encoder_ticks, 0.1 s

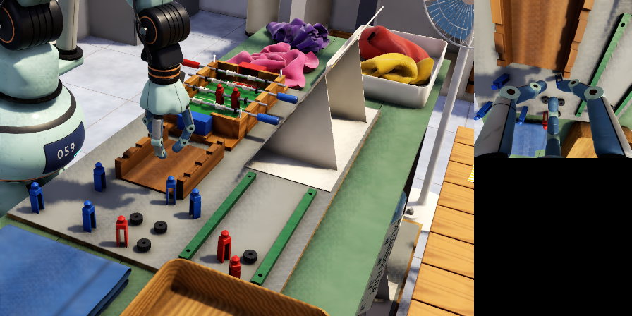R joints 13 11 121 5 38 2, 369 -86 131, 1 1 -100, 95 -32 1, 25, tips 0 -20 147, 18 10 147, -18 11 147. Torso joints 230. Base. Camera 885 -962 726, -32 79 -52, 91 41 6
2198,2174,3427,2105,2478,2065,25,0,-20,147,18,10,147,-18,11,147,230,0,0,2048

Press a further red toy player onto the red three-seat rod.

2293,2213,3372,2111,2506,2044,24,0,-20,147,18,10,147,-18,11,147,230,0,0,2048
